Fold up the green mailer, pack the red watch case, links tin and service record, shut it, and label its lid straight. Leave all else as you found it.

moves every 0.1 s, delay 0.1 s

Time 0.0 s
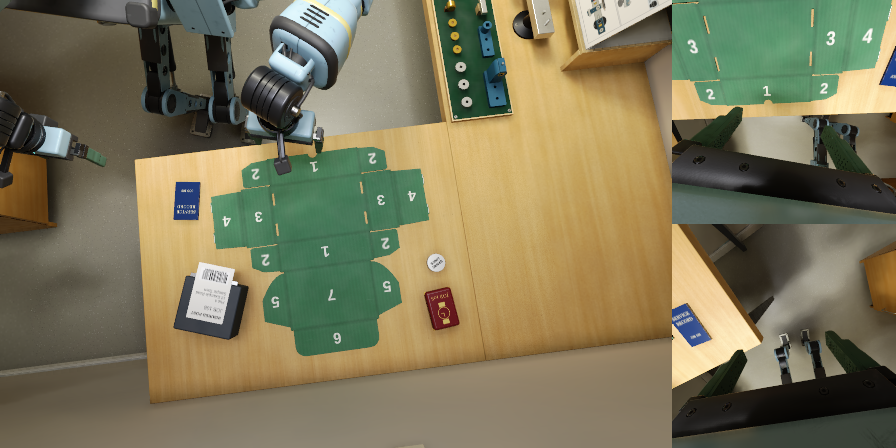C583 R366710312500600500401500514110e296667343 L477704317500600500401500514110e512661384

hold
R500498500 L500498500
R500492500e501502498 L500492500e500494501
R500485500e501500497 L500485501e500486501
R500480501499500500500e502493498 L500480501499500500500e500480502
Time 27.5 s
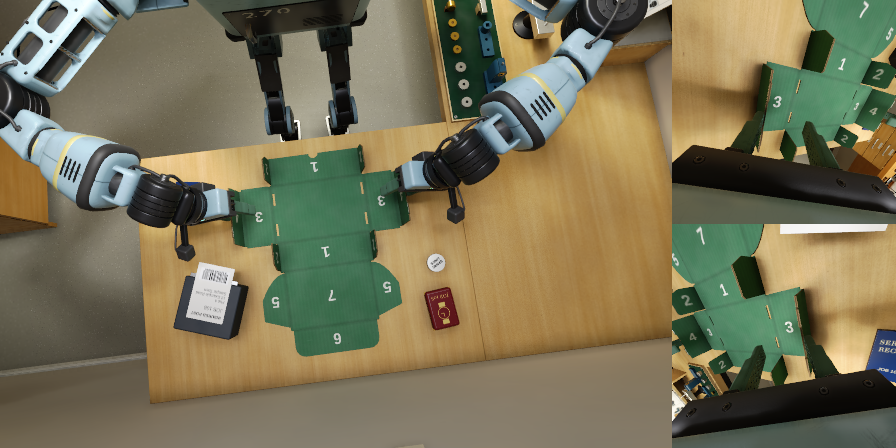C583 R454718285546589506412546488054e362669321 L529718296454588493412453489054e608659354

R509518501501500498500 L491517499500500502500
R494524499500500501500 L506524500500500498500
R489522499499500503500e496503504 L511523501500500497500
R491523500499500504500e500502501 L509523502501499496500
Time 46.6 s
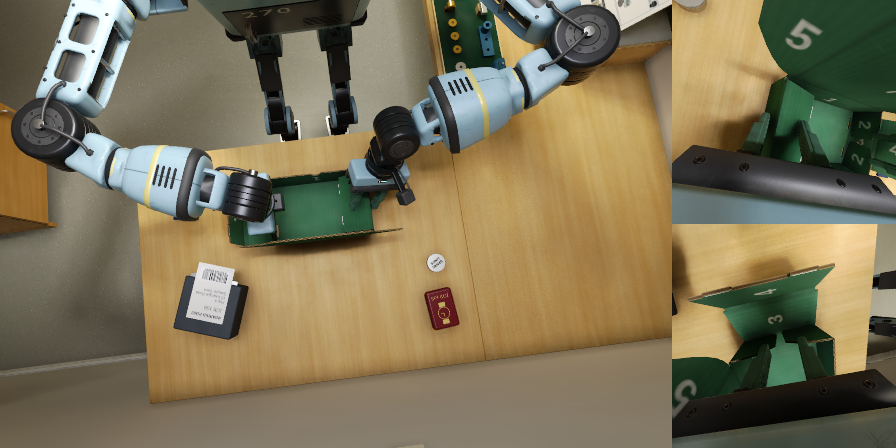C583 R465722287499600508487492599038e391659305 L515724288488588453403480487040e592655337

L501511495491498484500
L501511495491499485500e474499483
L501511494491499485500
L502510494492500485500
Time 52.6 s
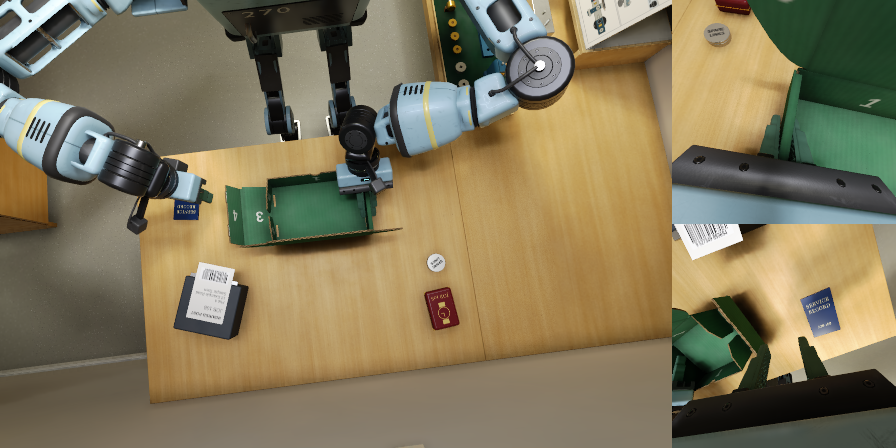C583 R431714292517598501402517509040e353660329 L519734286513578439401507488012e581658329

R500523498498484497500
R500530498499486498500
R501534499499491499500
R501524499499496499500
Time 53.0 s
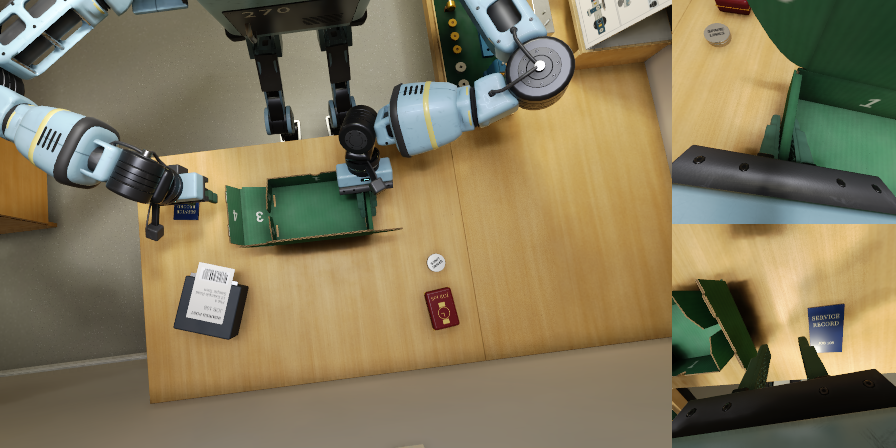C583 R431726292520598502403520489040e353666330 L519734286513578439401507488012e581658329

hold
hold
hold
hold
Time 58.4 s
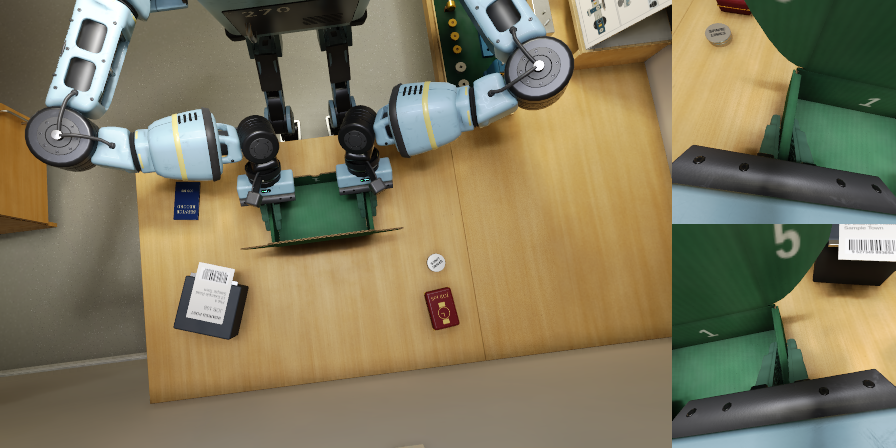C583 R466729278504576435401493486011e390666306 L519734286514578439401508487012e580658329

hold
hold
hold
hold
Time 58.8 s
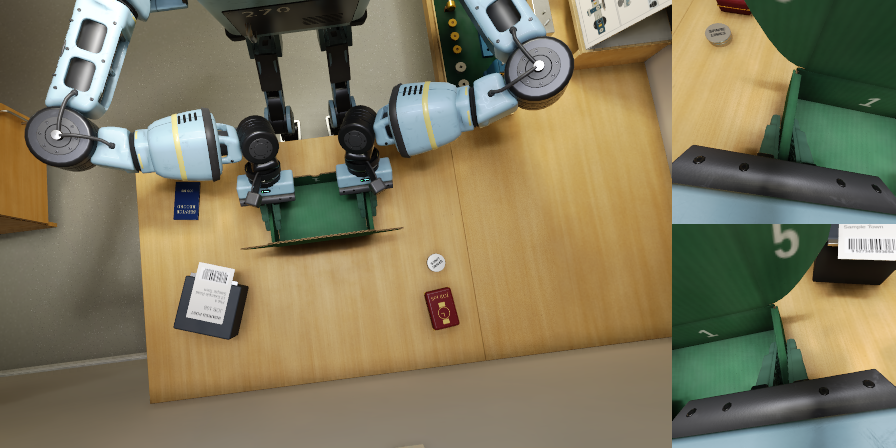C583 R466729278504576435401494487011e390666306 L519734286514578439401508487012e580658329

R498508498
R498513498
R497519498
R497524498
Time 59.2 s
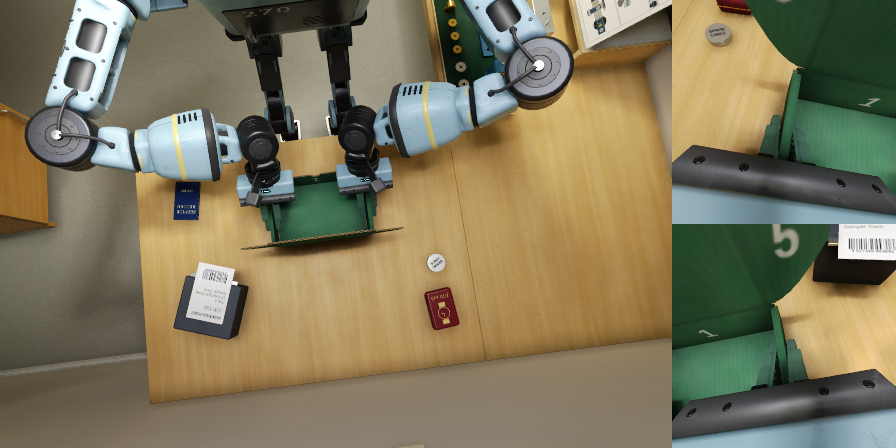C583 R466731278504576435401494486012e390667306 L519734286514578439401508487012e580658329

R497524498501502503509
R497523498
R497521497
R498519497498501502509
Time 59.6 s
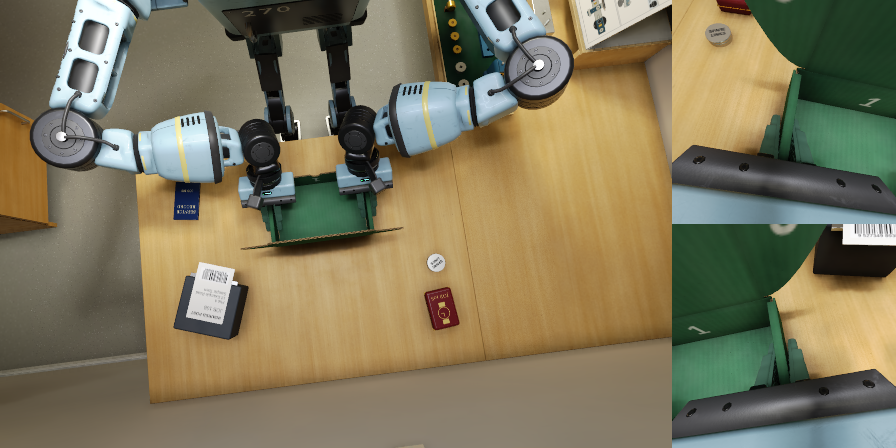C583 R466733279503578437401493487013e390668306 L519734286514578439401508487012e580658329

hold
R498519496
hold
R498519496
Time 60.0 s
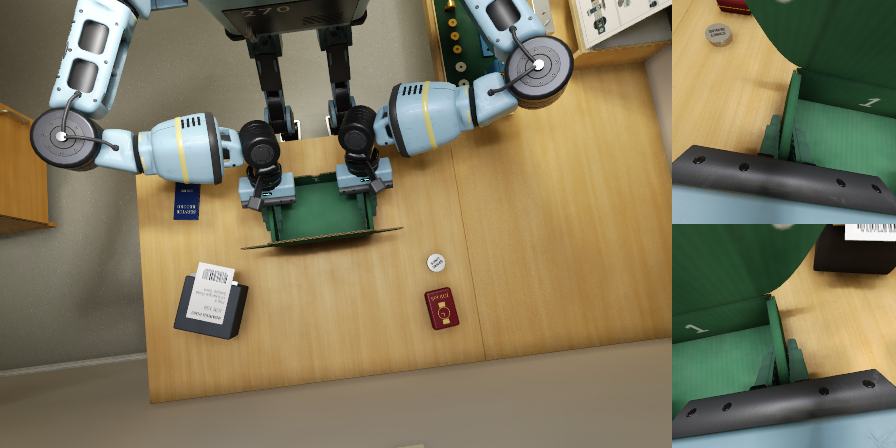C583 R466734279503579438401493487013e391668306 L519734286514578439401508487012e580658329

hold
hold
hold
R498516496495501501504 L501501498497500498520
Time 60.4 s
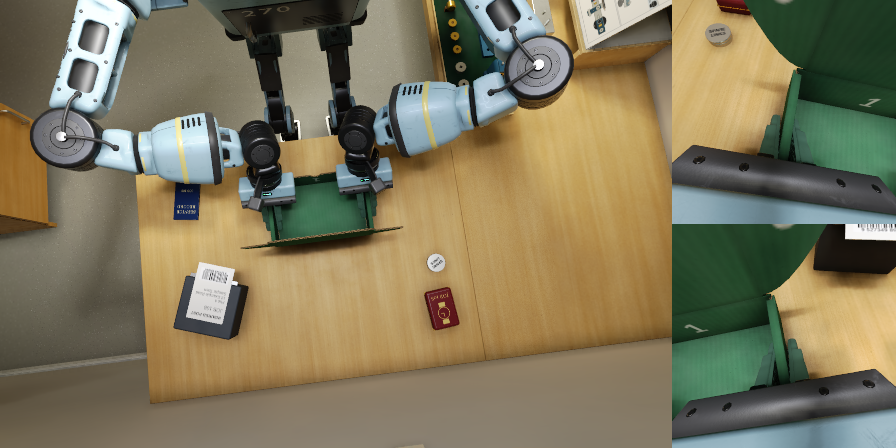C583 R466734279503579439401493487013e391668306 L519734286514578439401508487012e580658329

R498514496 L501491498
R498513496 L501486497496500499500
L500484498
L499475499499498501500
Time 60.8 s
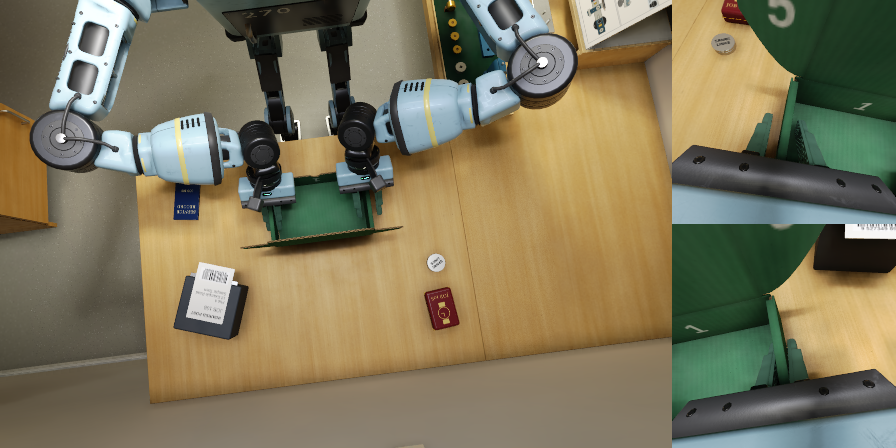C583 R466734279503579439401494487012e390669306 L519727286515577437401508486032e581655329

L499464499500495502500
L498465499502491505500
L497471500503487507500
L497475499503485508500
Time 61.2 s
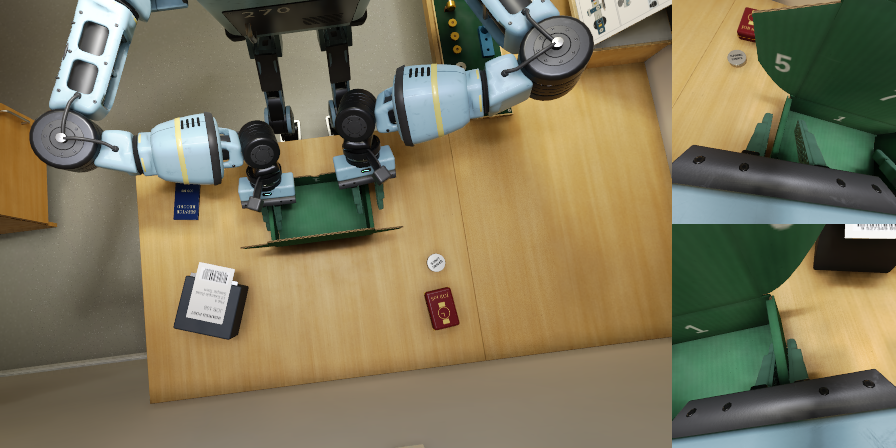C583 R466734279503579439401494487012e390668306 L518712287518579442404501471032e581648331

L496476500503484509500
L496475500503484509500
L496475500504485508500
L496476499504485508500
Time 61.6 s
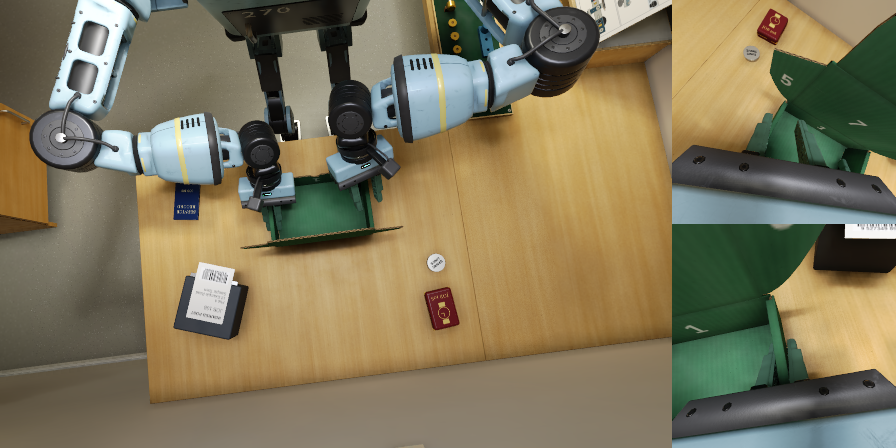C583 R466734279503579439401494487012e390668306 L516701287521584450414491449032e580644331

L495475499503484508500e495487500
L495476500503484508500e494487500
L495476500503485508500e496488501
L496475499503485509500
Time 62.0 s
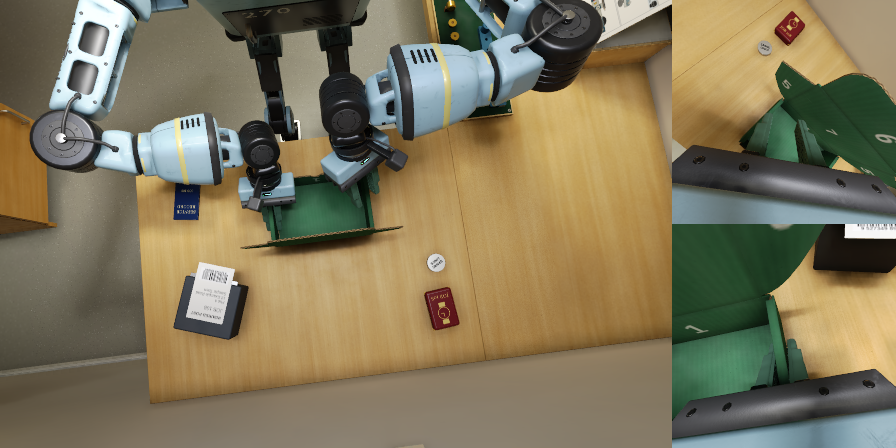C583 R466734279503579439401494487012e390669306 L514691288521588457428485432032e577638331

L496475499503484509500
L496476500503484508500
L495476500503485508500
L495475498503485508500
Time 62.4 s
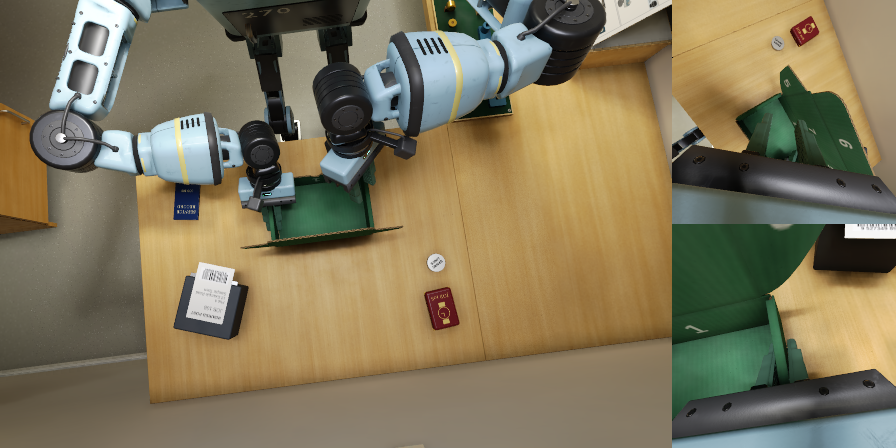C583 R466734279503579439401494487012e390669306 L512679288518592466449479417032e575634331

L495476496504485508500
L494477493503485509500
L492479488503485509500
L492486482503485508500
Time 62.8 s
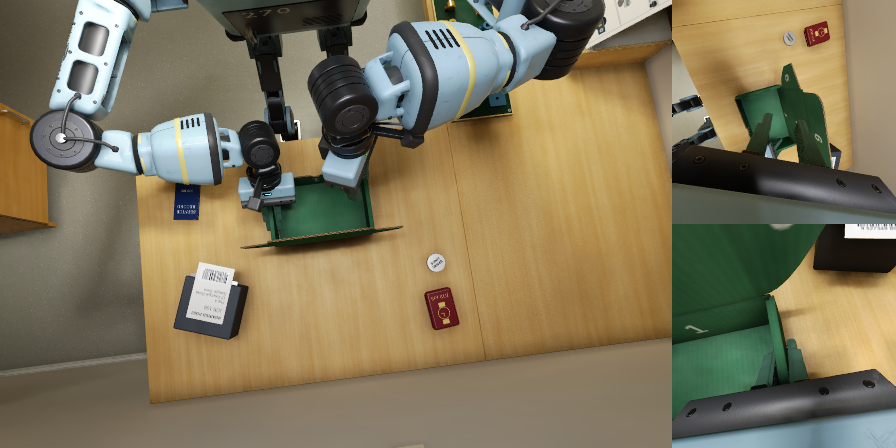C583 R466734279503579439401494487012e390669306 L510669286513596474472478406032e571631331

L492492477503484508500
L492498474503484508500
L492502472503485508500
L493504472503485508500
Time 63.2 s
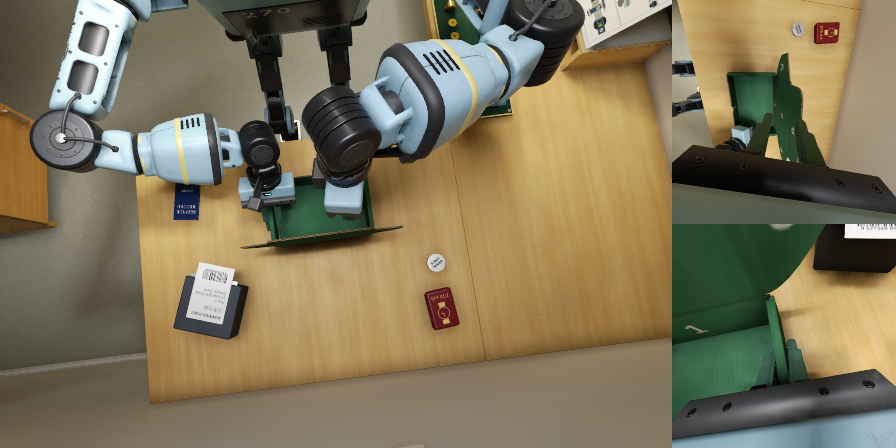C583 R466734279503579439401494487012e390669306 L506666276507598481498481402032e564632328

L494506474502486508500
L496518484501491505500
L498531495
L500537500
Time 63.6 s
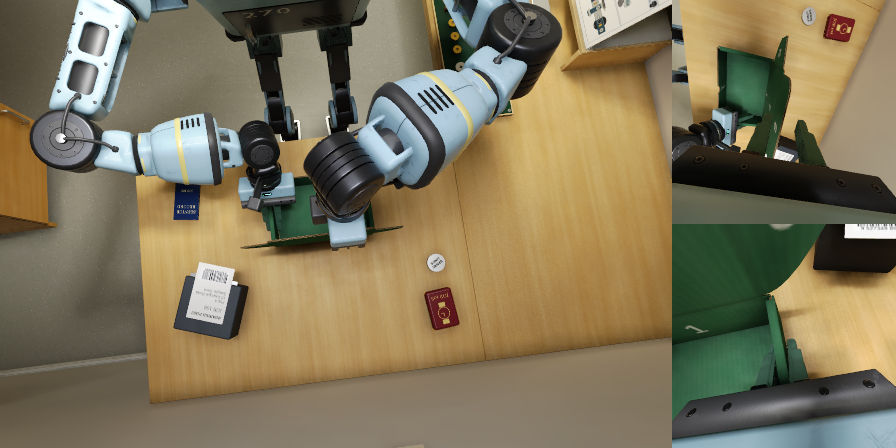C583 R466734279503579439401494487012e390669306 L504673270502599483512483402032e562636325

L500534501500500500500
L500521500
L500508499
hold
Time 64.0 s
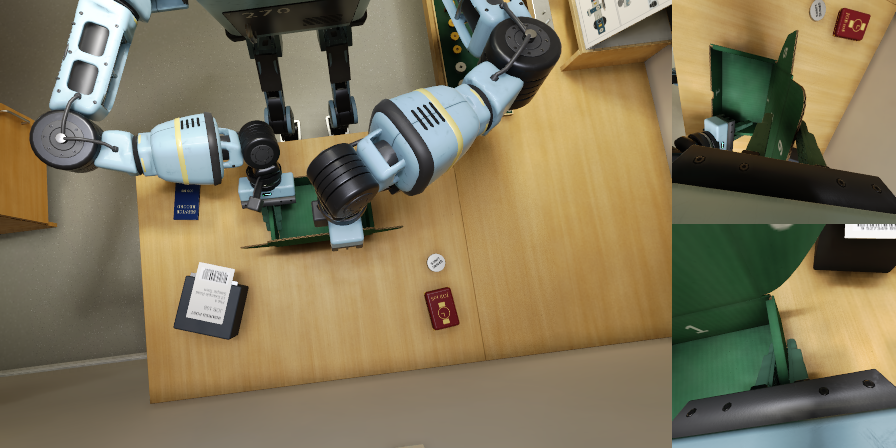C583 R466734279503579439401494487012e390669306 L504683271502599483513483402032e564641324

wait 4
L501502497
hold
hold
hold
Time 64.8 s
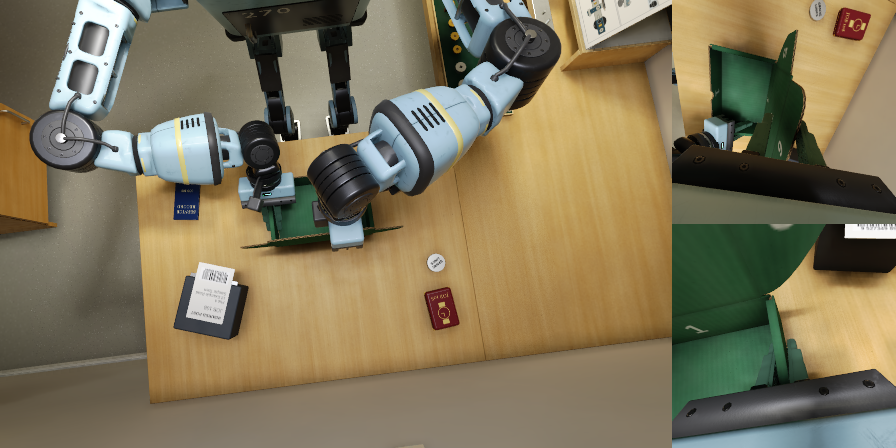C583 R466734279503579439401494487012e390669306 L504683270502599483512483402032e564641324

L499501500498500500496
L498502501496500500500
L498503500495500500496
L499503498494500499500
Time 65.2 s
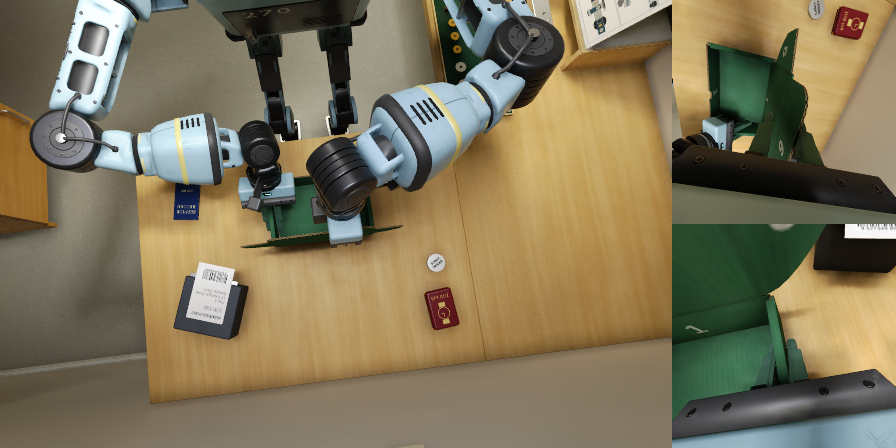C583 R466734279503579439401494487012e390669306 L503683271502598478512478403024e565641325

L501503494491500498496
L502504490488500498500e507495504
L502505489486500499496e508496504
L501504488486500499500e507499503
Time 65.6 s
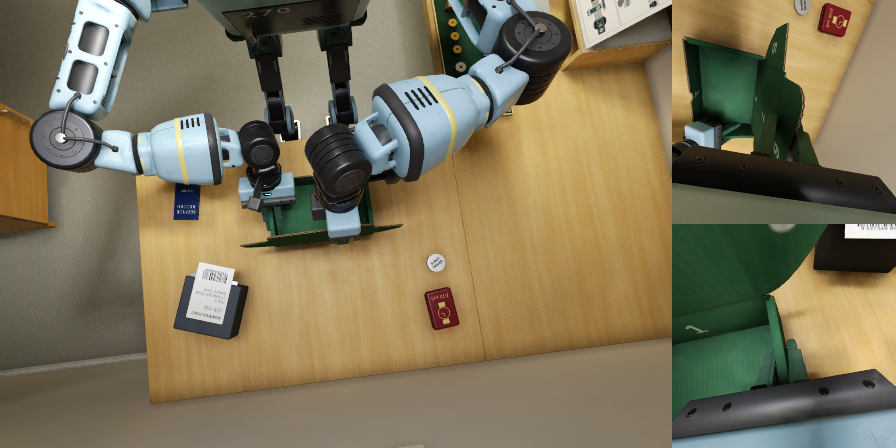C583 R466734279503579439401494487012e390668306 L504684268505592462511462408017e568639326

L501506488486499498496e505503501
L501508487486499498500e503504500
L502510487486500498496
L502511487486500498500
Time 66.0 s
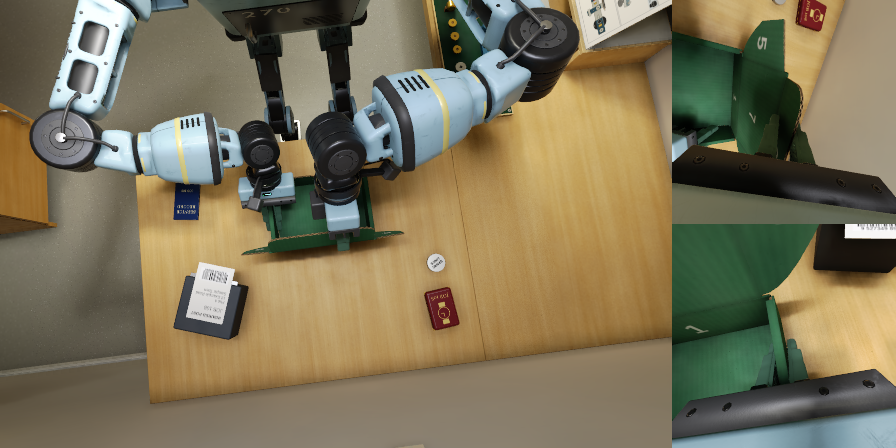C583 R466734279503579439401494487012e390669306 L504685264507582443510443419012e570640327

L502512487486500498497
L502513487486499498500
L502513488486499498497
L502513488486500498500
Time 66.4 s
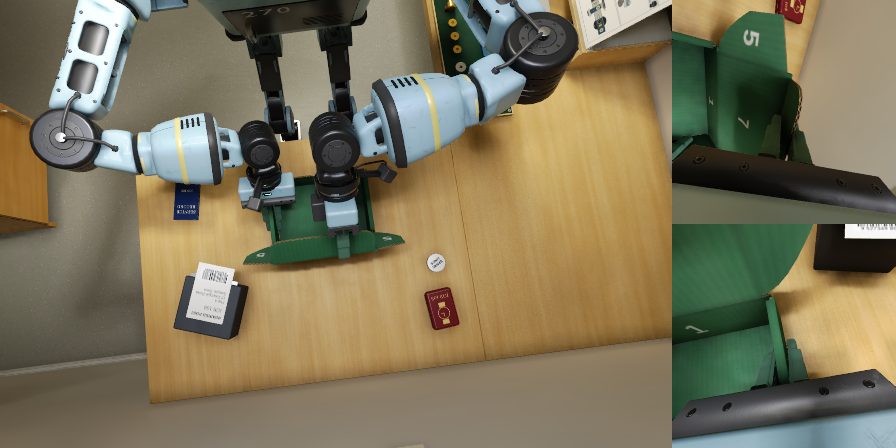C583 R466734279503579439401494487012e390669306 L504689260509568428509427432005e571643327

L502511488486500498497
L502512489488499498500
L502509492492499499500
L501506496499499500500
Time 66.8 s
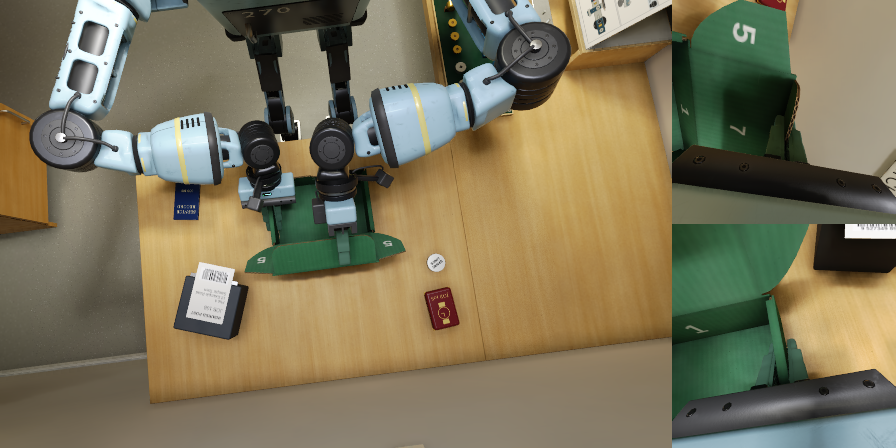C583 R466734279503579439401494487012e390669306 L505692257510554416507416446002e571647326

L501501501508499501500
L500497504515500502506
L500495506517500502500
L500494506517499502500
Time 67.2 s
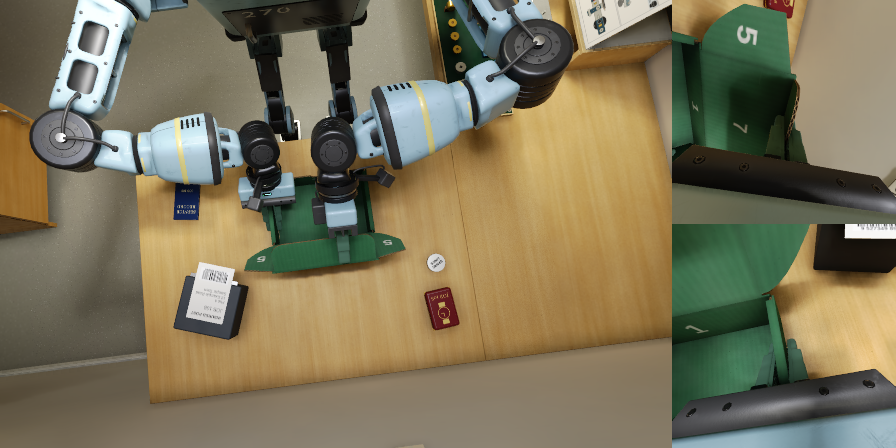C583 R466734279503579439401494487012e390669306 L505690259509568428508427432002e571644326

L500493505516499502500e496489501
L500493505516500502500
L500492506516500502500
L500492505515500502500
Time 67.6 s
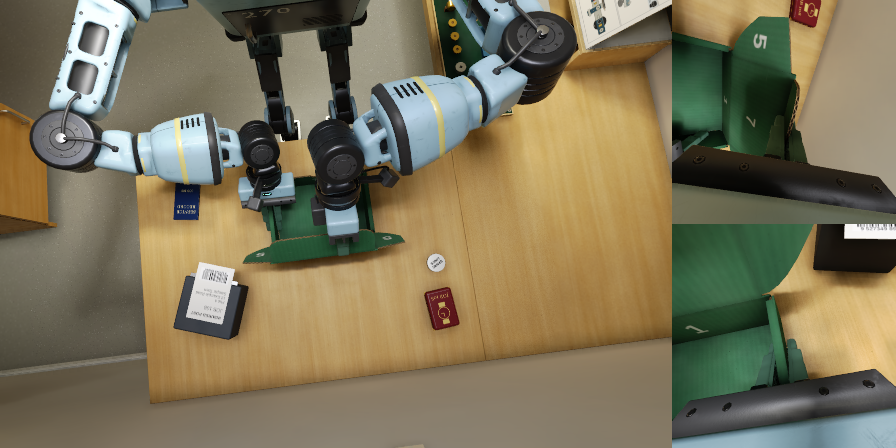C583 R466734279503578438401494487012e390669306 L504688264506587451510450414002e569641326

L500493502509499502500
hold
L501496497499500500500
hold
R498514496
L500501498500500500500
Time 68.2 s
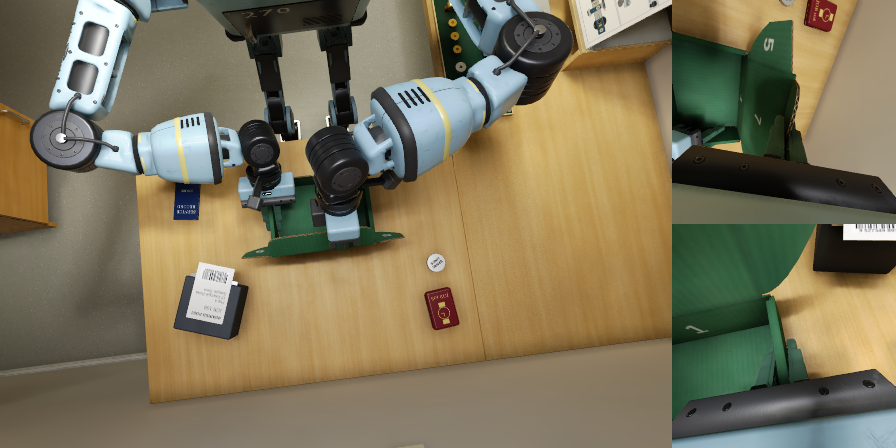C583 R466734279503578438401494488012e390669306 L504687265506589456511455411002e568640326

hold
hold
hold
L500501498500500500500
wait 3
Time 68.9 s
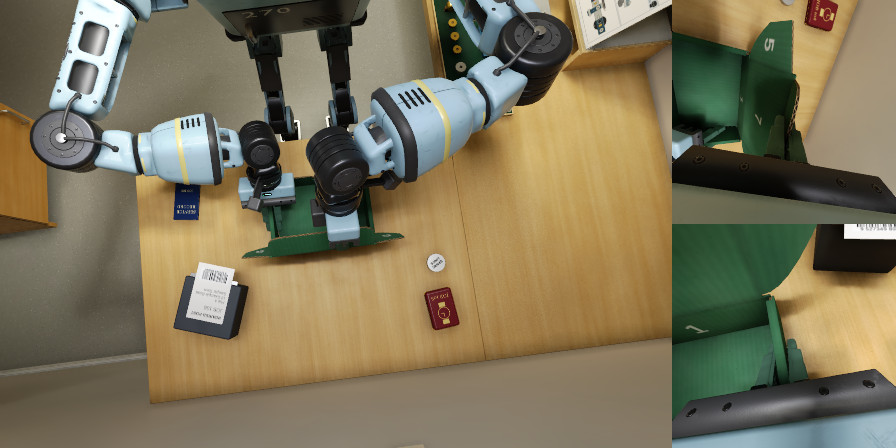C583 R466734279503579439401494488012e390669306 L504687265505590456511456411002e568641326

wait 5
R498502496495500503540 L500501498500500500540
R498492496495500503540 L500499499500500500540
R499486497495500502540 L500486504499499500540
R500484499497500500530 L500473510499499500540
R500472502 L499469515499500500500
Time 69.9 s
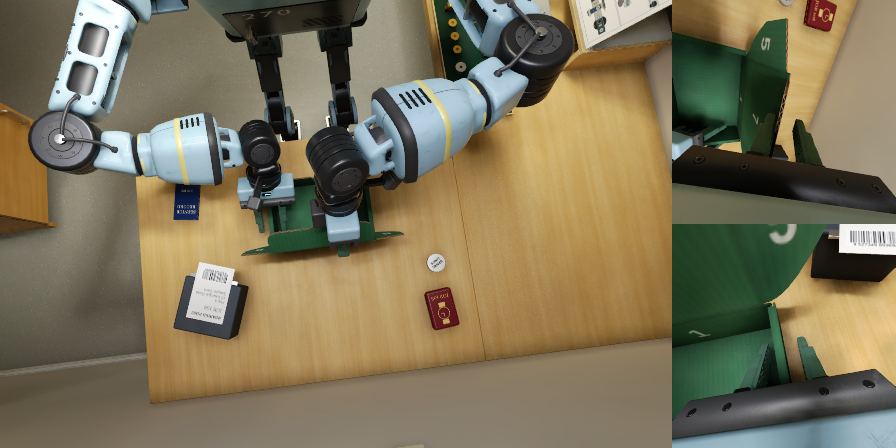C583 R466730278501577436401492488052e390666306 L504683265506589455512455412041e569637327

R497459504501501500500 L502474516
R487457507504502500500 L518489520
R474466509508503499500 L534505525501501499500
R462480512510503499500 L540511527502507497500
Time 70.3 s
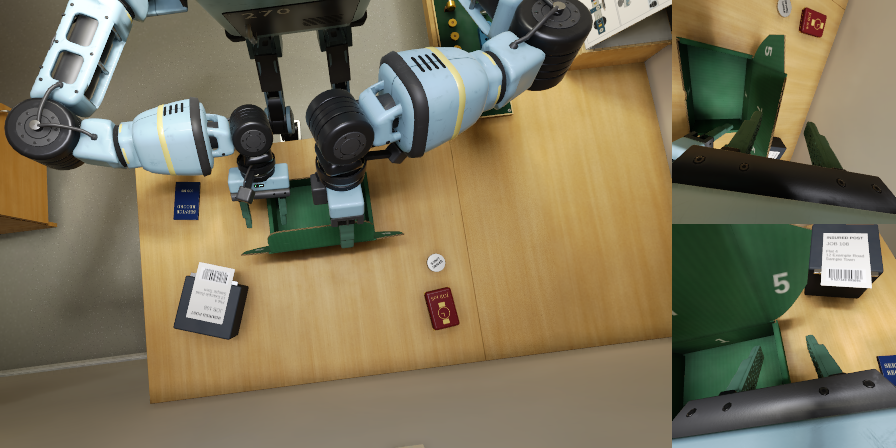C583 R462714280501579439401493489060e383656308 L509675274506589455511454412059e577635332

R455492514511503499500 L537510525502513495500
R451499514511503499500 L534509523503516494500
R450499513510504498500 L533510520504517493500e532505524
R451499514510504499500 L533512512504517493500
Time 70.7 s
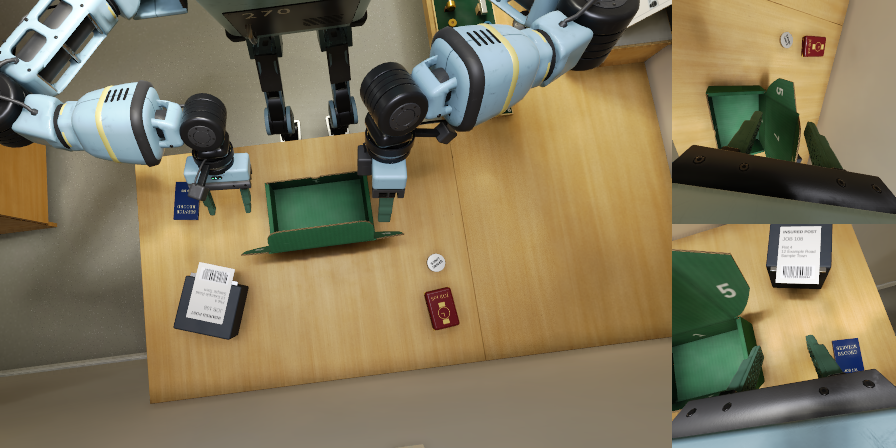C583 R442710286500588452400496493060e362655321 L525679284504590457490457410059e594638342

R451499514510503499500 L533514503503517493500
R451503513511503499500 L528517488503517493500
R455510512510503499500 L520518474504517493500
R470527508509503499500 L516518467504517493500
